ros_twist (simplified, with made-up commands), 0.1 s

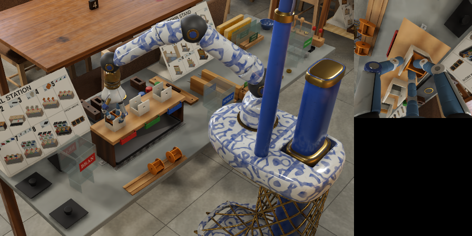R 490 354 205, 2 -3 -100, 100 -2 2, 20, tips 0 -31 147, 11 3 146, -11 3 146. Base. Camera -658 1276 1342, 52 -59 -62, -74 -67 1

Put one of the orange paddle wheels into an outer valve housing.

twist: {linear: {x: 0.000, y: 0.000, z: 0.000}, angular: {x: 0.00, y: 0.00, z: 0.00}}
gripper: {position: 0.026}
thumb: {thumb_x: 0.000, thumb_y: -0.011, thumb_z: 0.000}
index: {index_x: 0.012, index_y: 0.011, index_z: 0.000}
middle: {middle_x: -0.014, middle_y: 0.011, middle_z: 0.001}
cmd_vel: {linear: {x: 0.000, y: 0.000}, angular: {z: 0.00}}
